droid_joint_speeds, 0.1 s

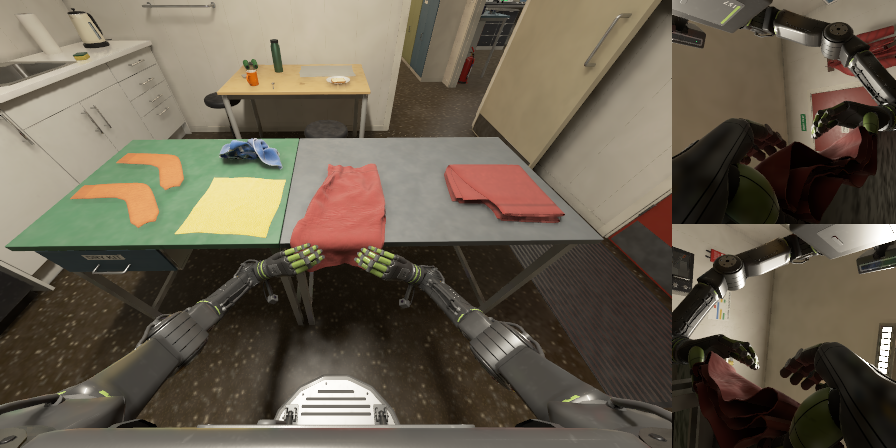R joints 28 19 -40 40 -21 94 1, 474 -83 767, 56 83 8, -63 36 69, 70, tips 15 4 125, 21 89 126, 4 89 125, -13 89 121, -27 89 109. L joints 32 18 -46 36 -17 94 -1, 485 65 768, 55 -83 7, 64 37 -67, 84, tips 15 3 124, 22 -97 125, 4 -96 126, -13 -97 121, -27 -95 107. Torso joints 361. Base. Head 0 48. Camera 101 0 1328, 67 0 -74, 0 -100 0

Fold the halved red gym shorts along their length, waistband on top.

[0.00, 0.00, 0.00, 0.00, 0.00, 0.00, 0.00, 0.27, 0.000, 0.000, 0.000, 0.000, 0.000, 0.000, 0.000, 0.000, 0.000, 0.000, 0.000, 0.000, 0.000, 0.000, 0.000, -0.02, 0.01, 0.00, 0.06, 0.00, -0.04, 0.01, 0.13, 0.000, 0.000, 0.000, 0.000, 0.000, 0.000, 0.000, 0.000, 0.000, 0.000, 0.000, 0.000, 0.000, 0.000, 0.000, 0.000, 0.000, 0.000, 0.00, 0.00, 0.00]
